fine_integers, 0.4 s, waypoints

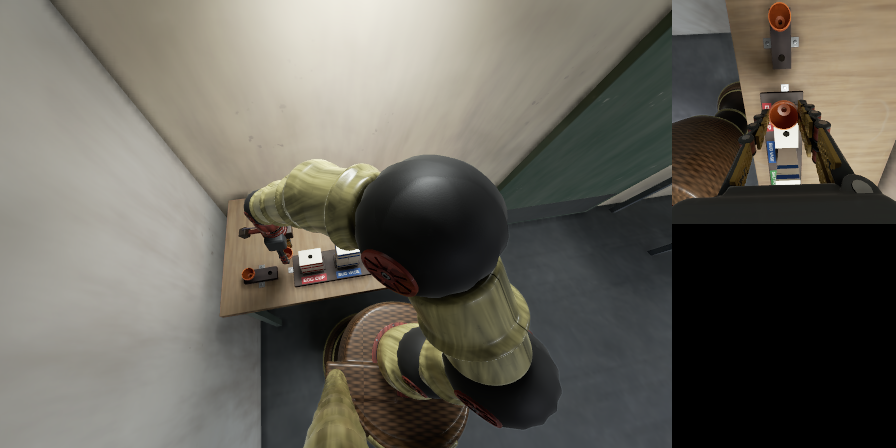R 320 382 1013, 0 1 -100, 98 22 0, 45. Camera 40 199 1722, 49 2 -87, 5 -100 0
32043,38209,101324,-19611,-24501,-75,4490

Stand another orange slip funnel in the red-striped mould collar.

33797,31137,100797,-19653,-24563,58,4102
